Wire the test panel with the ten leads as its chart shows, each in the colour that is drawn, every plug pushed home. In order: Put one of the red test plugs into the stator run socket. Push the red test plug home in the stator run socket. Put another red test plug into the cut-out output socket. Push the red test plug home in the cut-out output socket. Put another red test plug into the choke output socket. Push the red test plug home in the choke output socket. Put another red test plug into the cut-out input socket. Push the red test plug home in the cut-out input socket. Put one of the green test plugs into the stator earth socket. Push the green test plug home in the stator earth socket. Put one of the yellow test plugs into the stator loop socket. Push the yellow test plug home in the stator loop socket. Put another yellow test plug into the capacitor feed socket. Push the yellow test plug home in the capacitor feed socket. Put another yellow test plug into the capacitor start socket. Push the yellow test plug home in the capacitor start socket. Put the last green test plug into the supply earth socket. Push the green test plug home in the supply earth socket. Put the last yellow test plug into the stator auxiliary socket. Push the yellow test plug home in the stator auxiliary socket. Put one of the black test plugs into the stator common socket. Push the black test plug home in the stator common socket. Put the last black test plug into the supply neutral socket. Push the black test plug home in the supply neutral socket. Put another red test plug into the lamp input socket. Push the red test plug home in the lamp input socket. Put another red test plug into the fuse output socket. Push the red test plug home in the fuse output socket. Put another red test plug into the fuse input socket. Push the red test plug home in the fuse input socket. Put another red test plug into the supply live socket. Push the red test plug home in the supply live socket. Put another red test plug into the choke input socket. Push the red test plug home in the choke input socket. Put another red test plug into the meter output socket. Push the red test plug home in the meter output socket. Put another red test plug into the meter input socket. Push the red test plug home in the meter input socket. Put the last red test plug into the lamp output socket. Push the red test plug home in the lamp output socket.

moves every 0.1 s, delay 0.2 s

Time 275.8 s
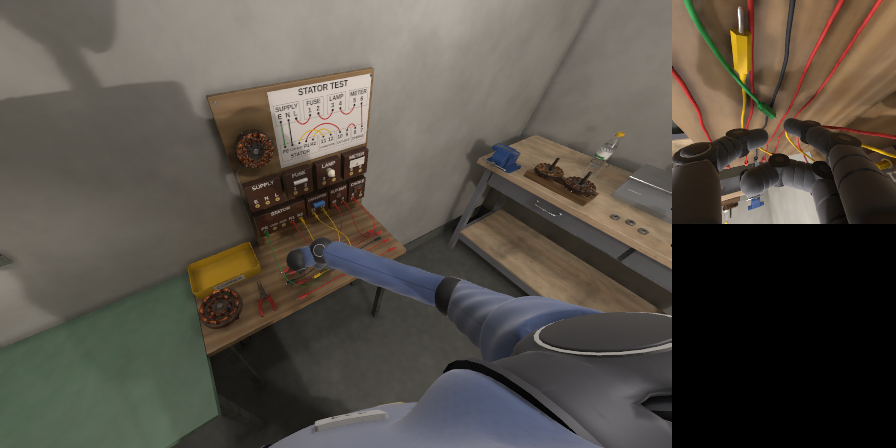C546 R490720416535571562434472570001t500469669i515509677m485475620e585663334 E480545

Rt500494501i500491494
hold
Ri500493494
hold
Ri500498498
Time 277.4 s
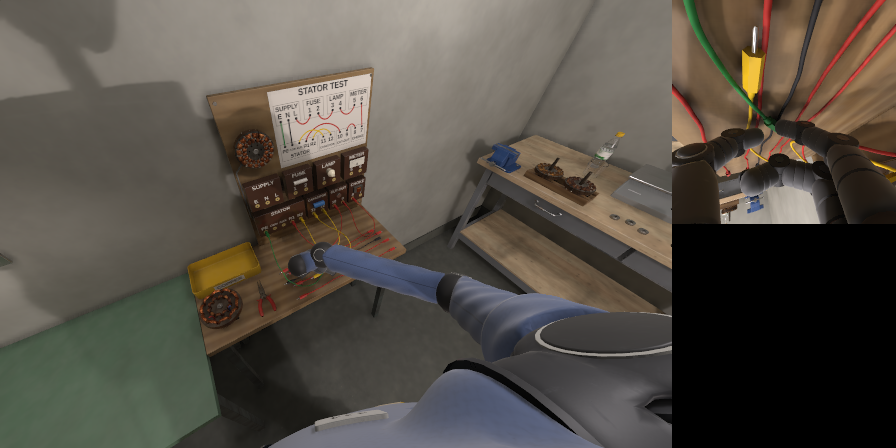C546 R490727414534570562433472568001t500463670i515498669m485475620e586660336 E480545

hold
hold
Rt500520498
Rt500519500
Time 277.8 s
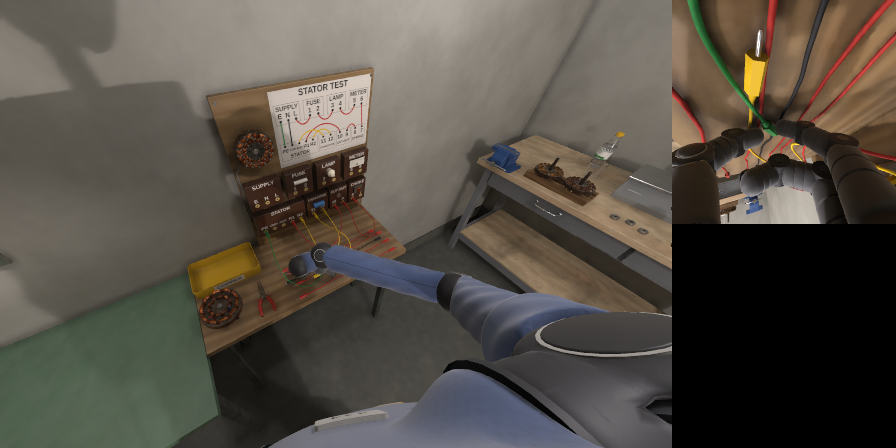C546 R490727414534571562433472568001t500463670i515498669m485475620e586661336 E480545

Rt500519499
Rt500521494i500498499
Rt500523491i500494497
Rt500523490i500489494
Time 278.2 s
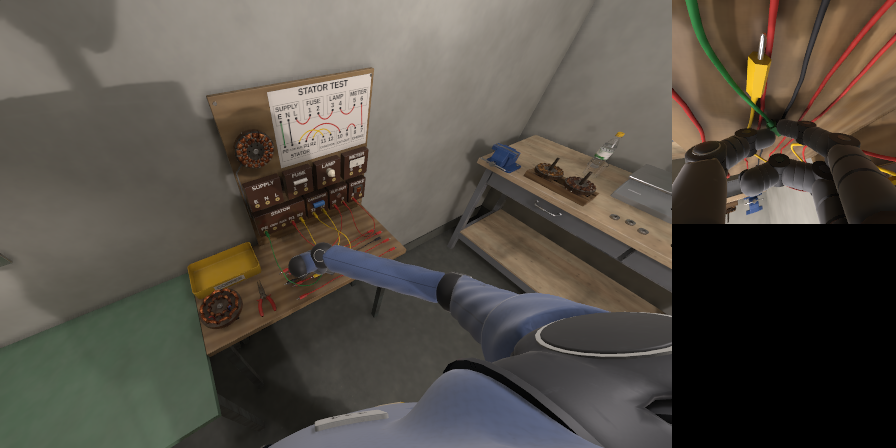C546 R490727414534571562433472568000t500479671i515501671m485475620e586661336 E480545

Rt500523490i500484491
Rt500523489
Rt500521490
hold
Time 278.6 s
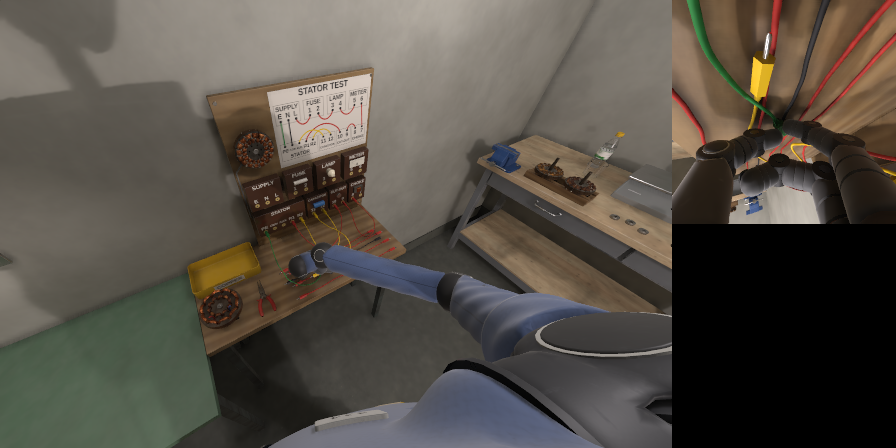C546 R490727414534571562433472568000t500488672i515508673m485475620e586661336 E480545

hold
R499498499
R499497499
hold
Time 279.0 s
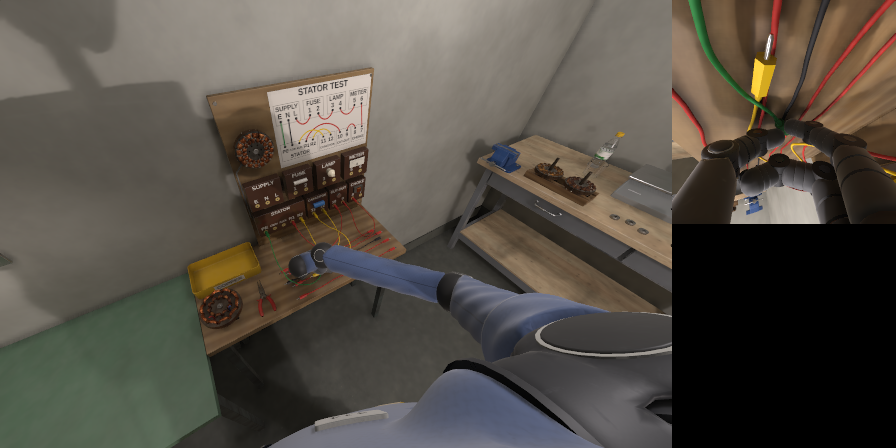C546 R490727414534571562433472568000t500490673i515509673m485475620e586661336 E480545

R500496499
R500496499
R499495499
R499493499
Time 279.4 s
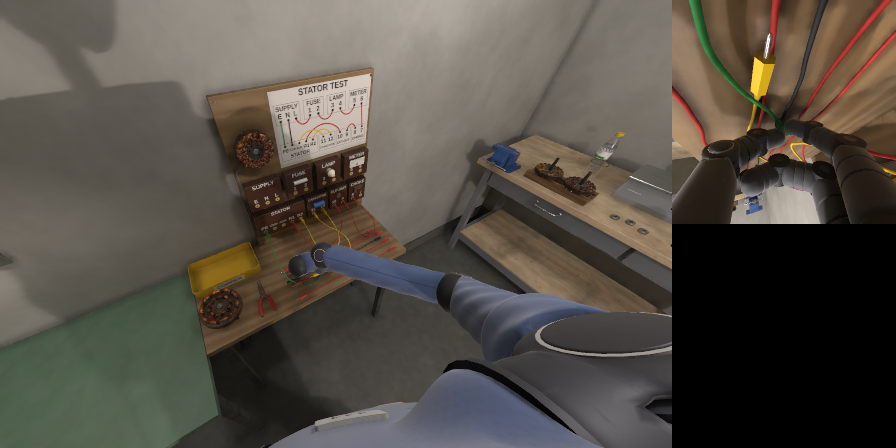C546 R490726414534571562433472568000t500490673i515509673m485475620e586661336 E480545

R499491499
hold
hold
hold
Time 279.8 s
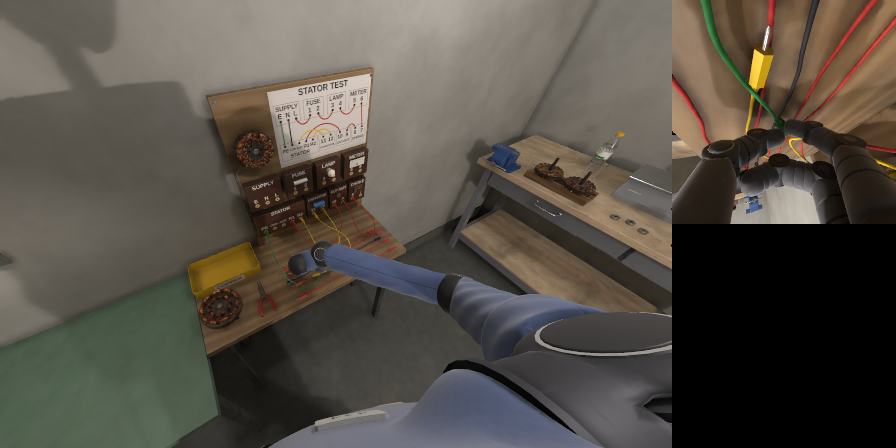C546 R490724414534571562433472568000t500490673i515509673m485475620e586661335 E480545

R500498499
hold
hold
hold
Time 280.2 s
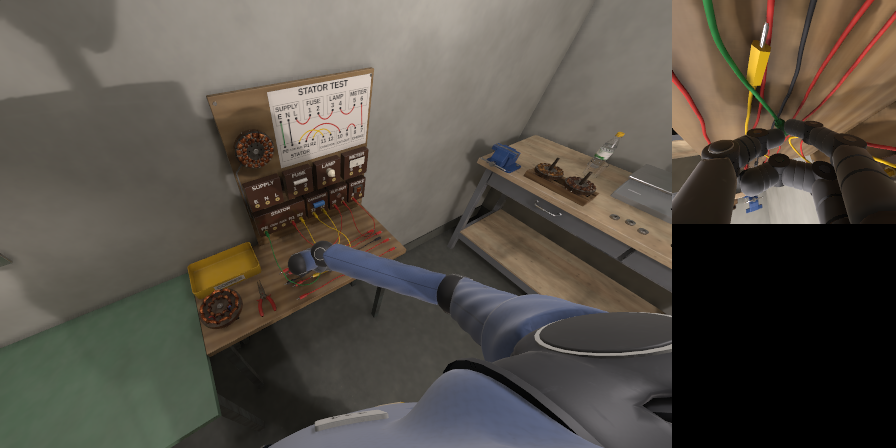C546 R490724414534571562433472568000t500490673i515509673m485475620e586662335 E480545

hold
hold
R500487499500499500500
R498475498500497500500
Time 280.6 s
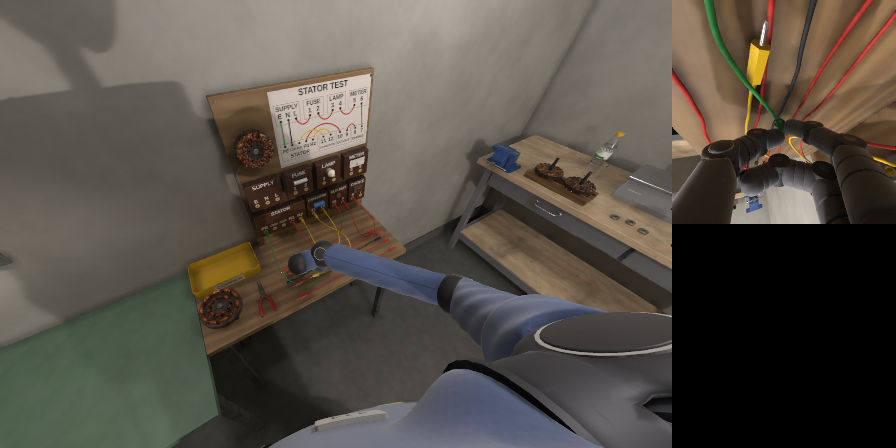C546 R490724414534571562433472568000t500490673i515509673m485475620e586661335 E480545

R492464497500493500500
R483459495500489501500e500504495
R473457493500486501500e496502498
R466461491500483501500e493501501
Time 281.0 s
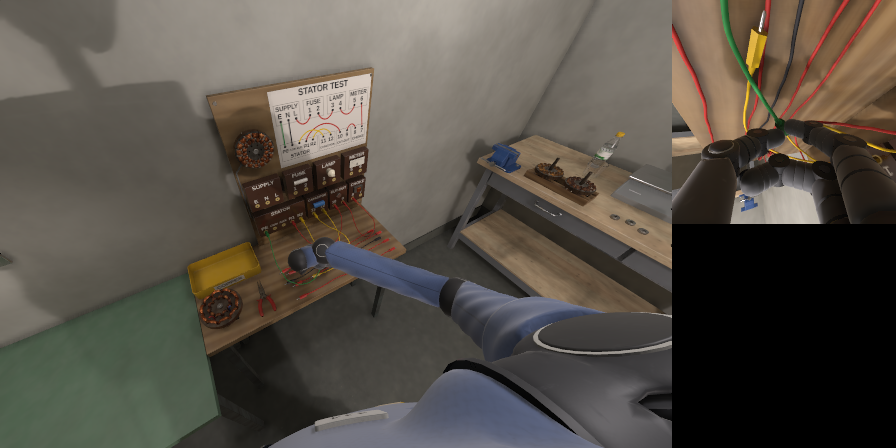C546 R489715413530571564429472565000t500490673i515509673m485475620e587663332 E480545

R462463491501482501500e490501503
R462463491500482502500e488503502
R461463491500482502500e484505498
R462463491500483502500e481508496
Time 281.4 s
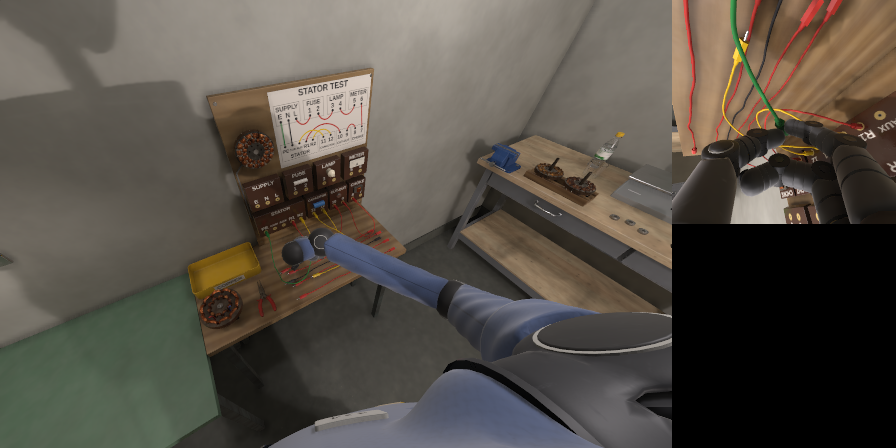C546 R475698411513571569417470547000t500490673i515509673m485475620e584664332 E480545

R461463491500483501500e475512491
R461463491499482501500e468516484
R461463492499482502500e459518480
R461465494500483502500e454518477
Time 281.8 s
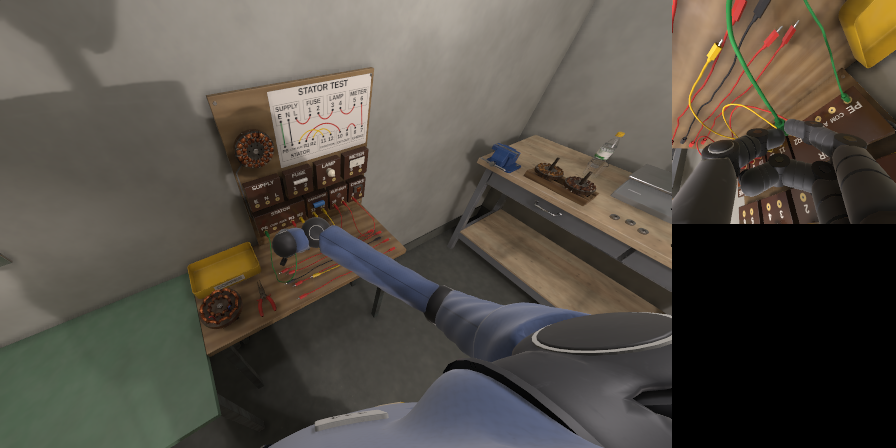C546 R459683408494572569408469525000t500490673i515509673m485475620e575669328 E480545

R462469503500484501500e454512484
R464475512500485501500e454504493
R468481521500488501500e468493511
R474488526501491501500e484485524
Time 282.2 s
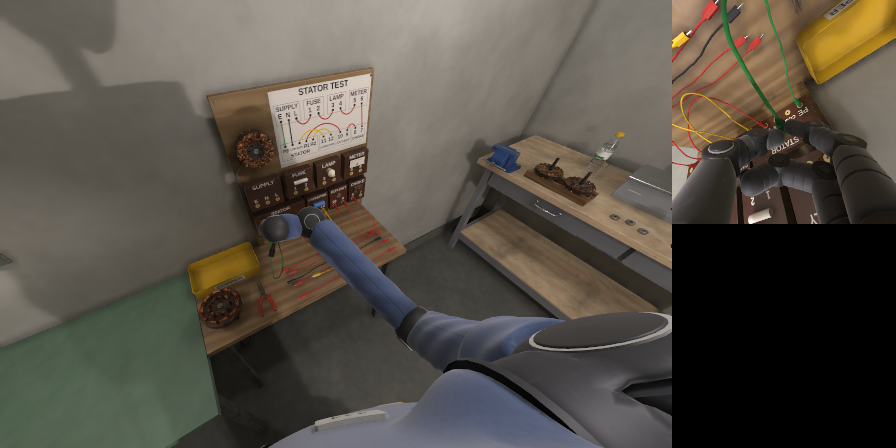C546 R440669408473573562406467499000t500490673i515509673m485475620e548678316 E480545

R481493526500494501500e497483530
R486496522500496501500e504484528
R491497515e507487522
R494499509501499500500e507492515
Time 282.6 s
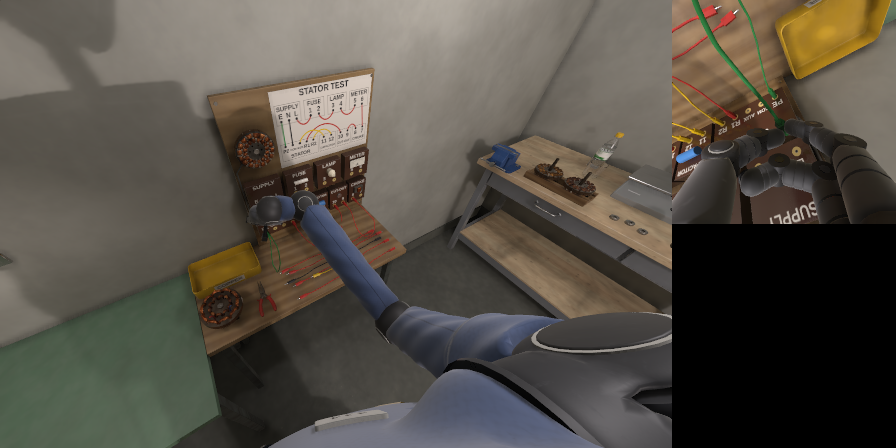C546 R430665418465573558407466488000t500490673i515509673m485475620e542673325 E480545

R497498503501499500500e506495510
Re505497505
hold
R500499499
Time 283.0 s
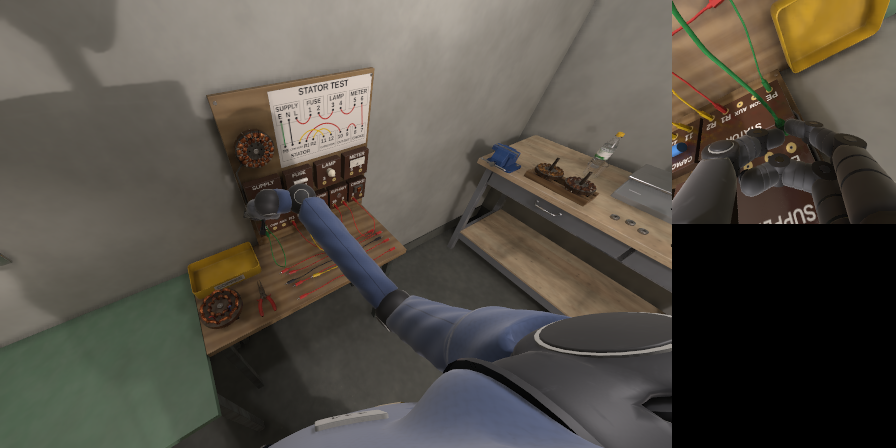C546 R428664422464573558407466486000t500490673i515509673m485475620e543671328 E480545

hold
hold
hold
hold
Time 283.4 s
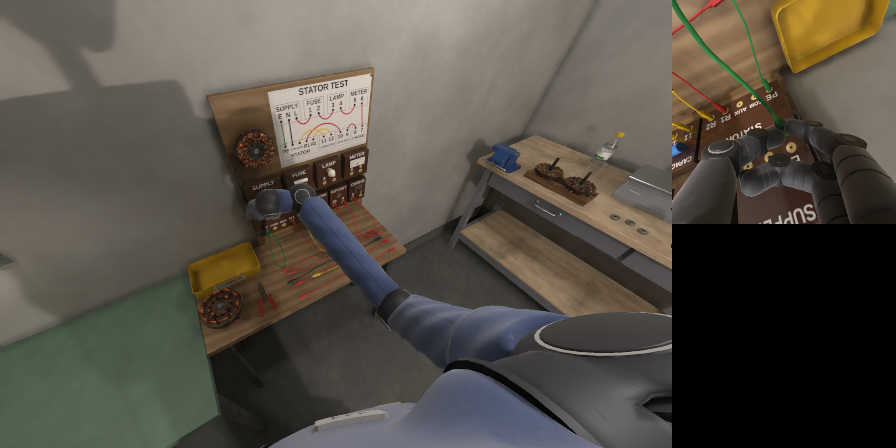C546 R428665422464573558407465486000t500490673i515509673m485475620e544671329 E480545

R499498500
R498494507499501500500
R498489513498501499500
R496490514498501499500
R494494511
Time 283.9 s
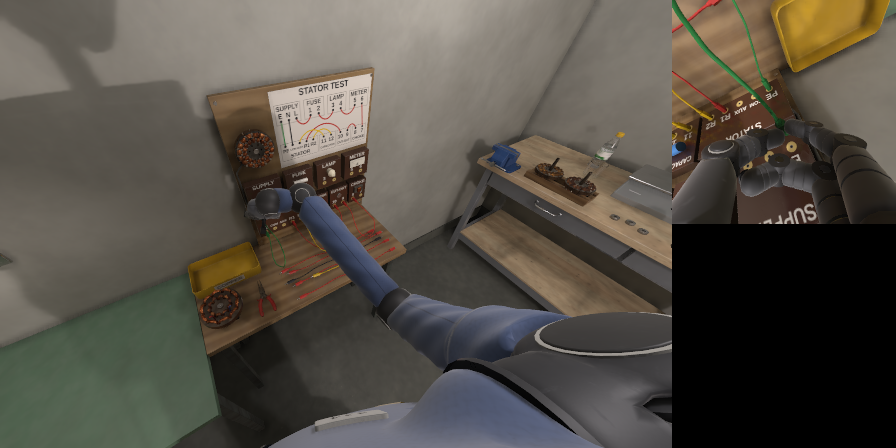C546 R428663424464573558407465487000t500490673i515509673m485475620e538670328 E480545

R495497509
R496498507
R496498505
R495496504
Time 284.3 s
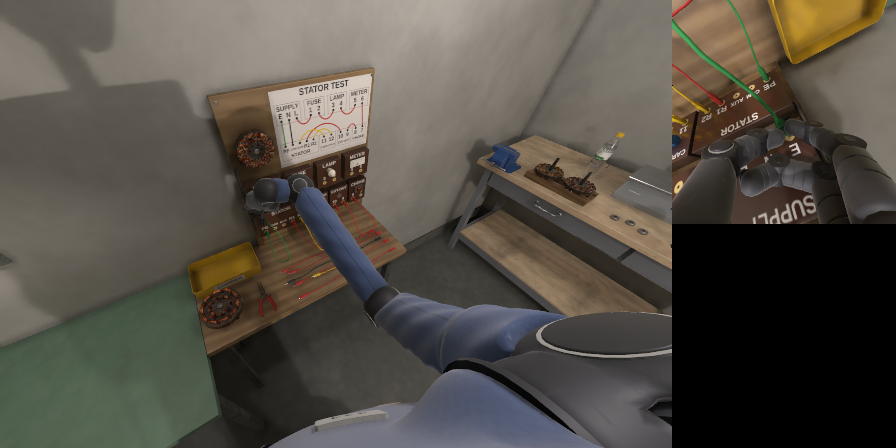C546 R426662429465575557407466488000t500490673i515509673m485475620e535668330 E480545

R496498503
hold
hold
R499498499
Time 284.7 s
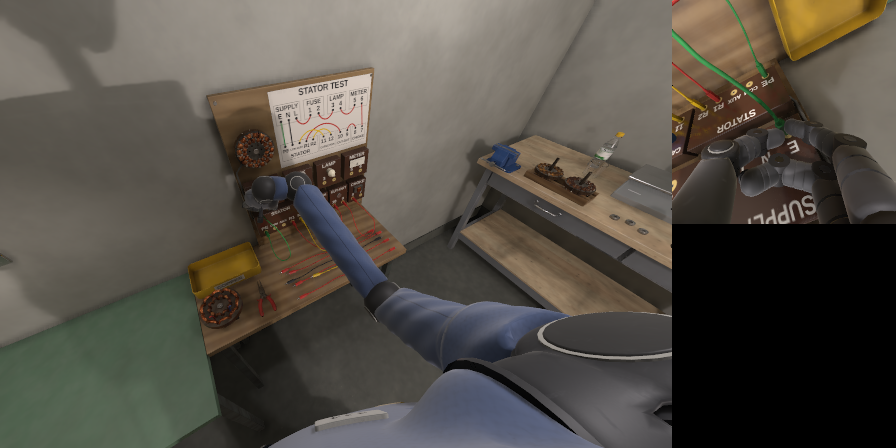C546 R425662431465575557407466488000t500489673i515509673m485475620e535667333 E480545

hold
hold
Rt500487500i500506501
Rt500488499i500513504
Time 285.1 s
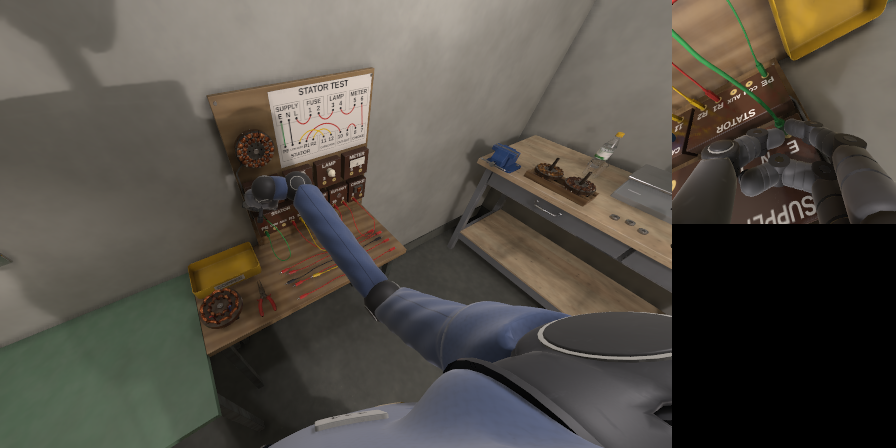C546 R425662431465575557407466488000t500489673i515509673m485475620e535667333 E480545

Rt500488499i500517506
Rt500488499i500508505
Rt500494498i500498502
Rt500499498i500493500
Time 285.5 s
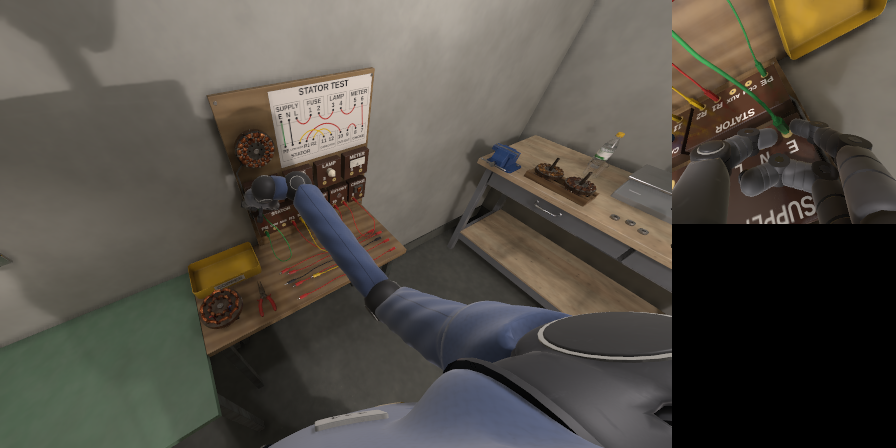C546 R425662432465575557407466488000t500479672i515520677m485475620e535666333 E480545

Rt500503498i500493499
hold
hold
hold
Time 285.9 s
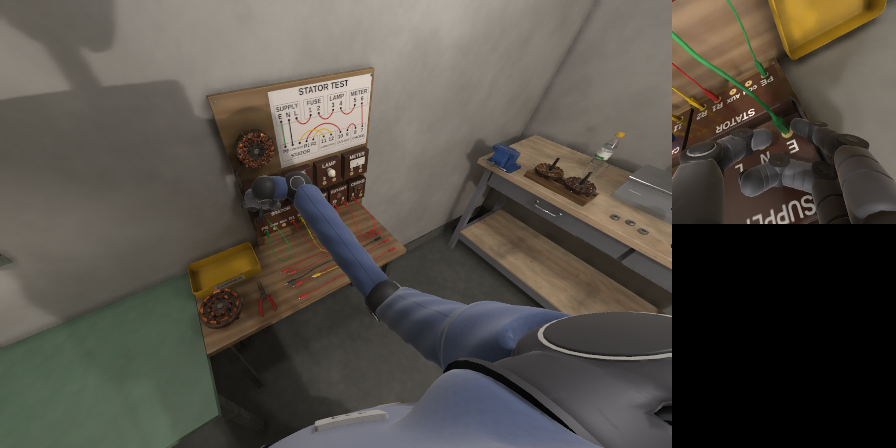C546 R425662431465574557407466488000t500474670i515517679m485475620e535666333 E480545

hold
R501498495
R503498492502501501500
R504500489503502501500
R505502488504503502500
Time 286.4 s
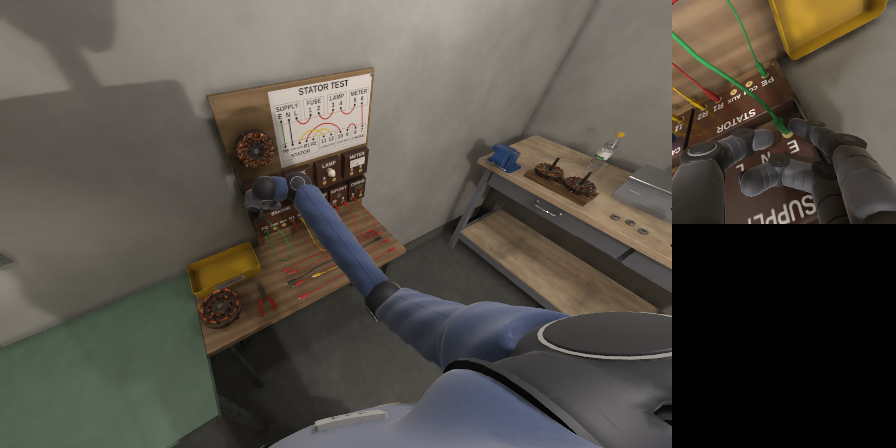C546 R425662430465574558407465488000t500476669i515515678m485475620e538667333 E480545

R503505490
R502506494
R499504497
hold
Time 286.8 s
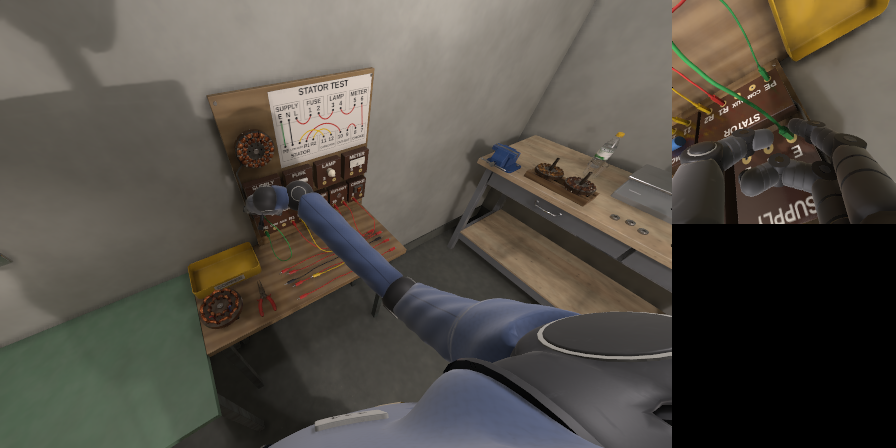C546 R427663427466571561407464489000t500476669i515515678m485475620e548666336 E480545

hold
hold
hold
Rt500513499i500486493
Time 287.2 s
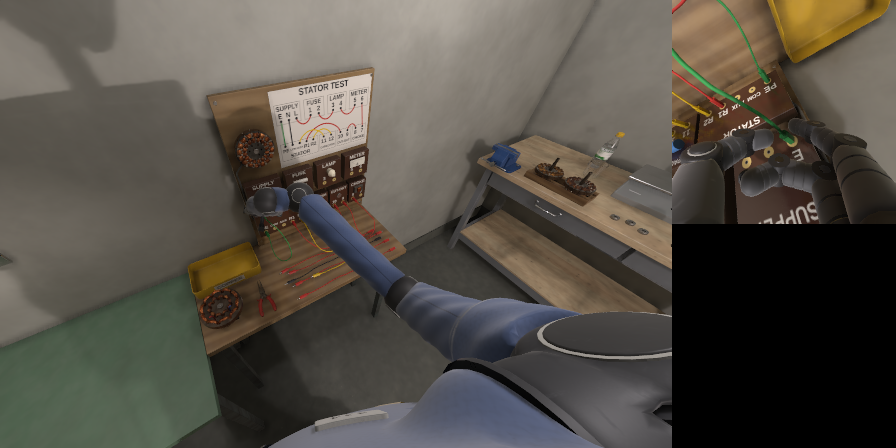C546 R427664427465571561407464489000t500476669i515515678m485475620e550666336 E480545

hold
Ri500488494
Rt500505500i500494497
Rt500508496i500490494
Rt500510494i500486491
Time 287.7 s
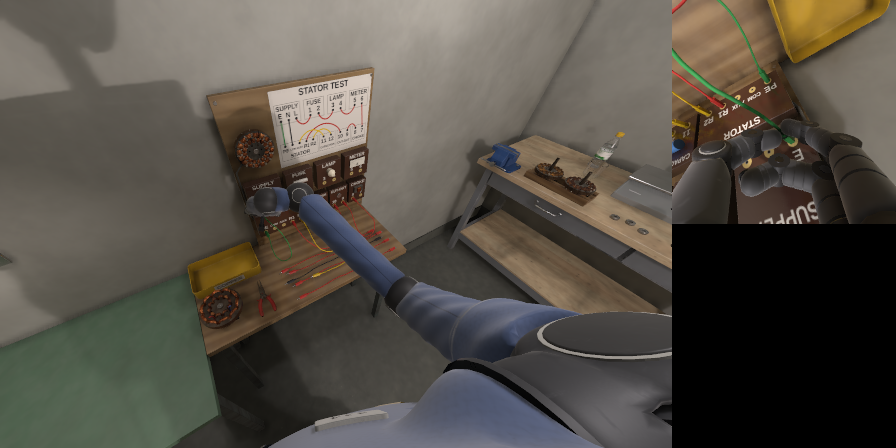C546 R427664427465571561407464489000t500486669i515505673m485475620e550666336 E480545

Ri500483490
Ri500483489
Rt500510494
Ri500483490
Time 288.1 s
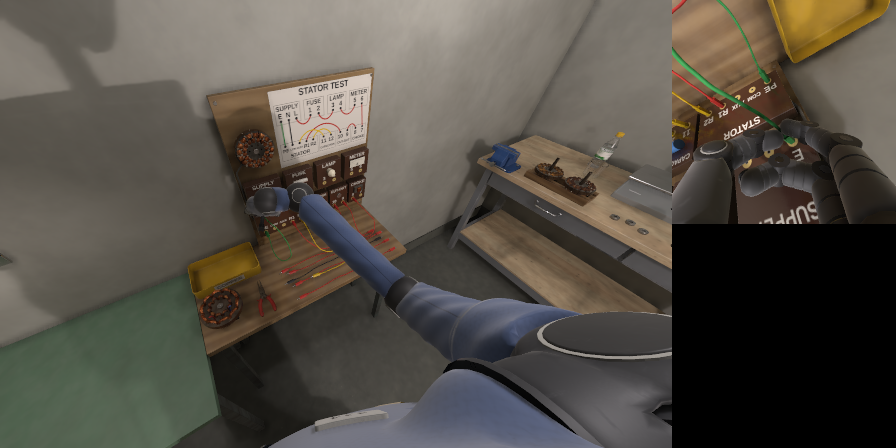C546 R427664427465571561407464489000t500488668i515504672m485475620e550666336 E480545

hold
hold
R499499501501501500500
R498499503
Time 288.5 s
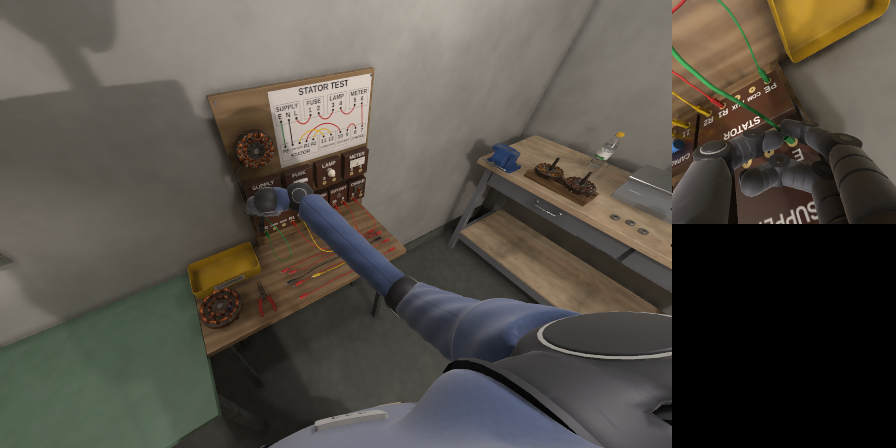C546 R427664427465571561407464489000t500488667i515504672m485475620e550666336 E480545

R496498505
R495498507t500503500i500494498
R495497507t500506498i500491497
R495497507t500510496i500489497
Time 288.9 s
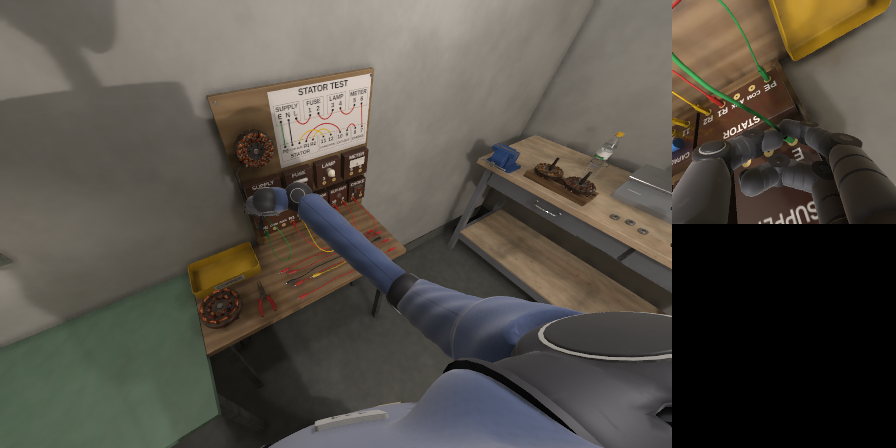C546 R426664428466571562407464490000t500487667i515503671m485475620e550665338 E480545

R495499506t500514493i500488496
R497500505t500516491i500487495
R497501505t500518491i500486494
hold
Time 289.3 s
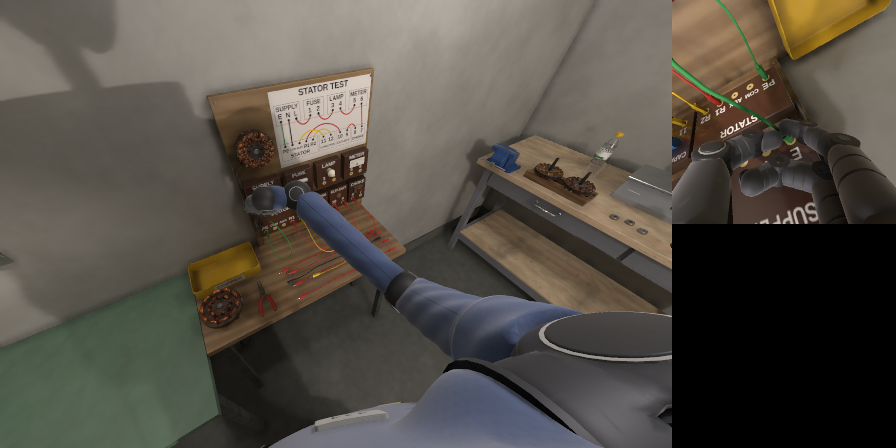C546 R425664430466571562407465490000t500487667i515502672m485475620e549664339 E480545

hold
R497499505
R497498504
R498499502501500501500t500504500i500495497
R499499501t500507498i500493495
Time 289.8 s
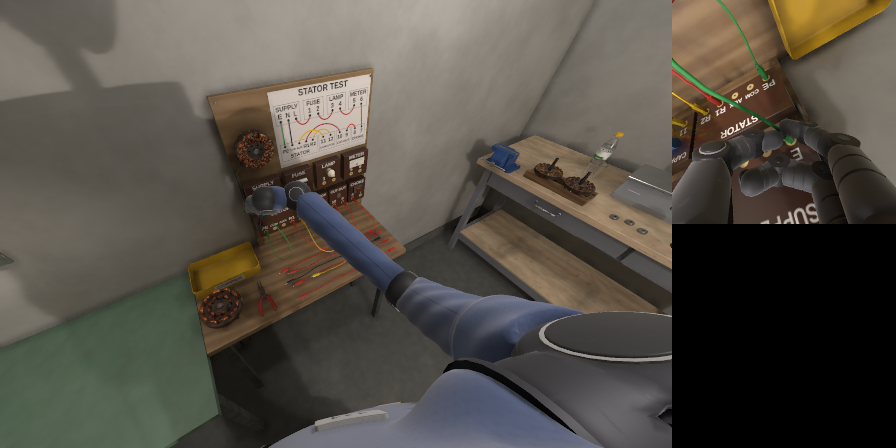C546 R425664430466571562407464490000t500488667i515503672m485475620e549664340 E480545

R500499500t500509496i500491494
Rt500512494i500487492
Rt500512493i500484490
Rt500512493
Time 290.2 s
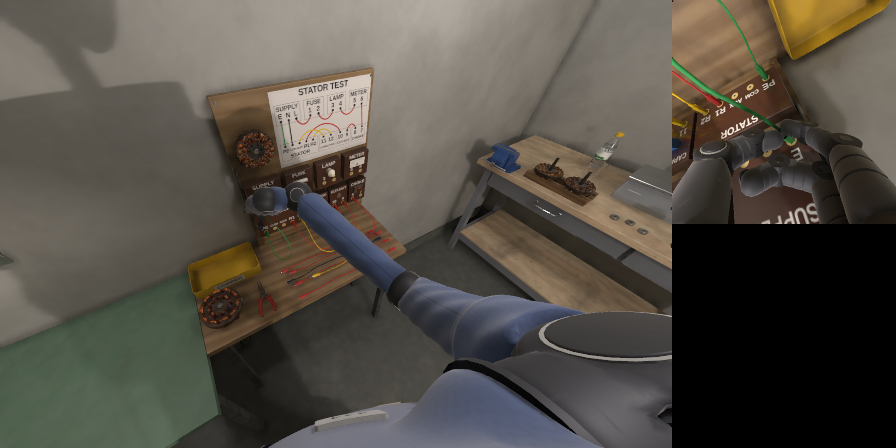C546 R426664429466571562407464490000t500488667i515504672m485475620e551664339 E480545

hold
Rt500489501i500505504
Rt500484503i500506505
Rt500486501i500504504
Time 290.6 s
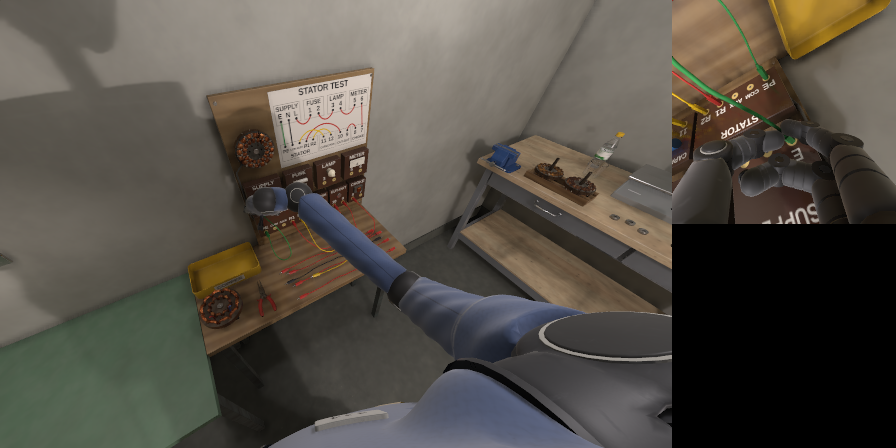C546 R426664429465570562407464490000t500488666i515504671m485475620e552664339 E480545

Rt500485501i500504504
Rt500489502i500503504
Rt500494502
Rt500499501
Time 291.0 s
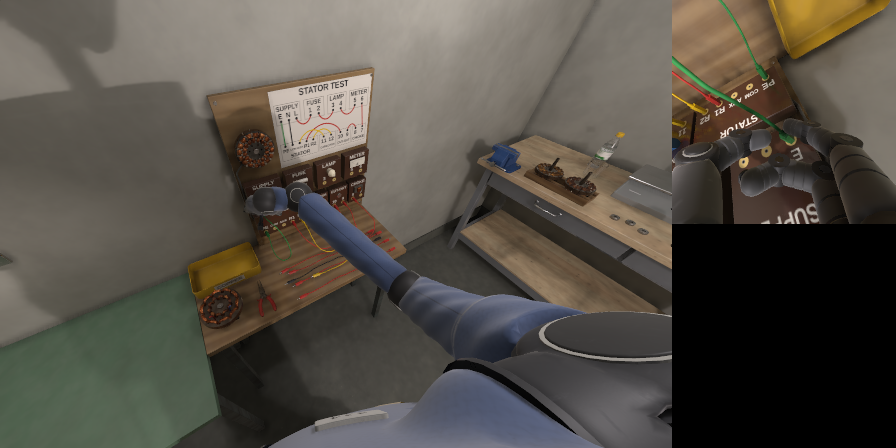C546 R426664429465570562407464489001t500468669i515509676m485475620e552663339 E480545

Ri500499500
Rt500501500i500496497
Ri500496496
hold
Ri500496496
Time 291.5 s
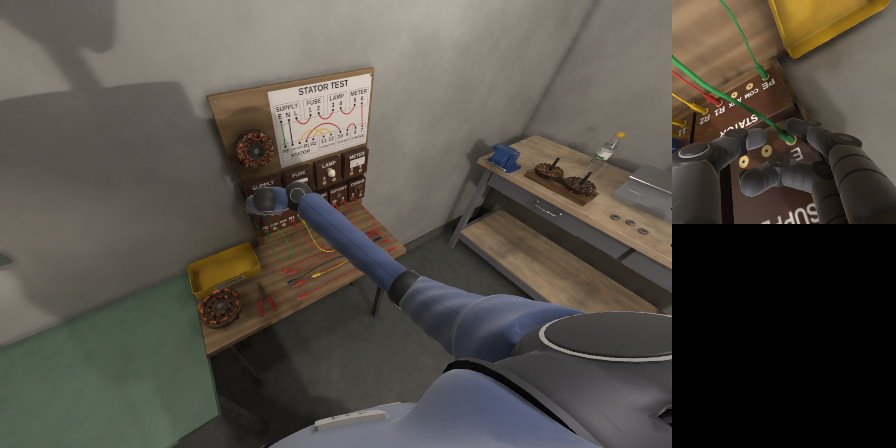C546 R426664429465570562407464489003t500467670i515510678m485475620e552663339 E480545

Ri500495496
R500497497i500495496
R503490492i500495498
R507483485501499500500i500497501
R515483473503495500500i500498502e508512483
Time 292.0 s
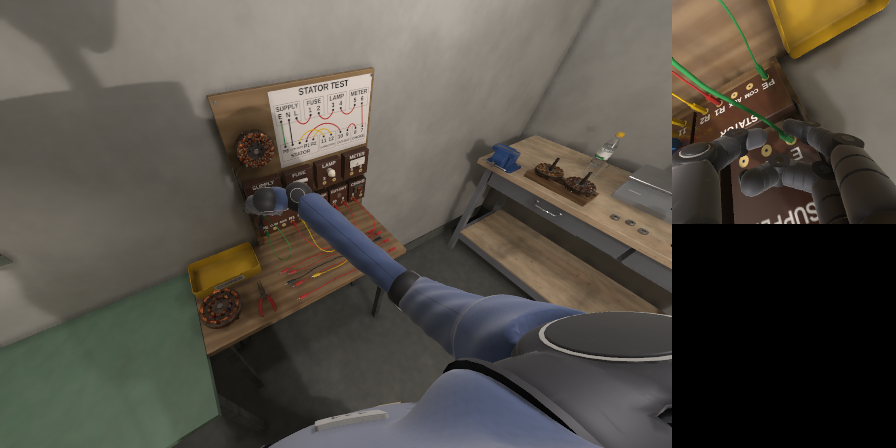C546 R426664429465570562407464490001t500467670i515506673m485475620e552663339 E480545

R521487463506491500500t500501500i500503504e534511485
R526492459508489501500i500504503e558506487
R527497459509487502500e573498491
R525503464508486502500e582488497
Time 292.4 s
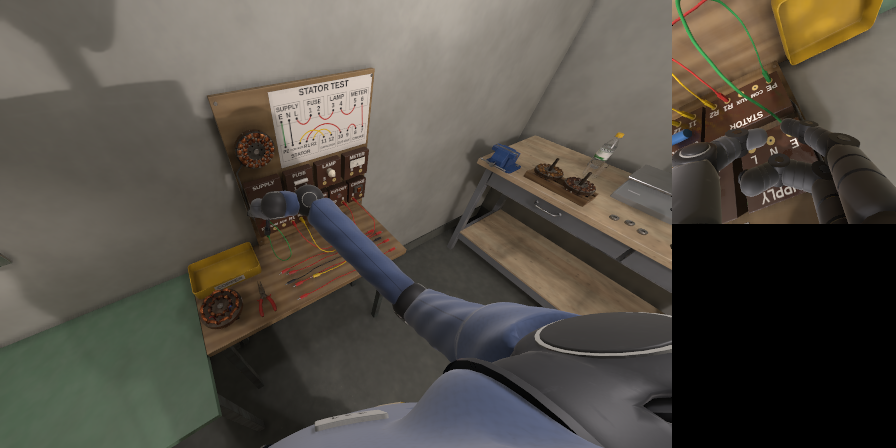C546 R435657415458565563410464477000t500468670i515506676m485475620e562669330 E480545

R523510472507486502500i500501500
R521515479507485502500
R522522485507483503500
R524527489506481504500
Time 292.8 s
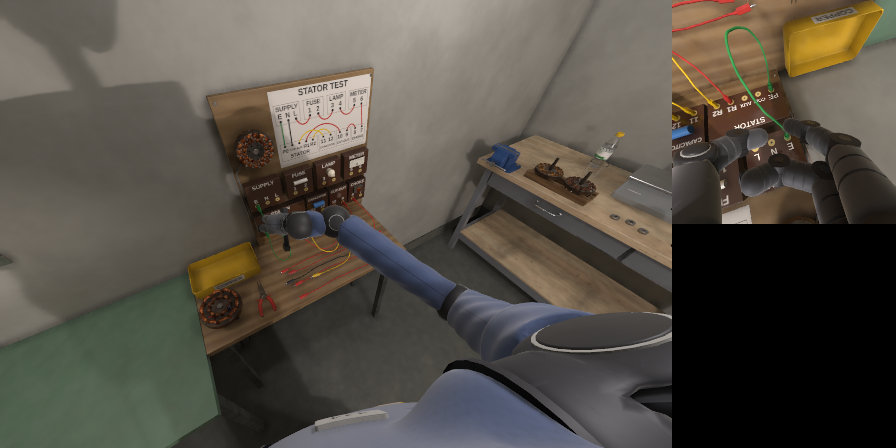C546 R442660404446558561416465459001t500468670i515508677m485475620e585666329 E480545

R526531492506480504500
R526532494505479503500
R525531496503479501500
R524530497502479500500
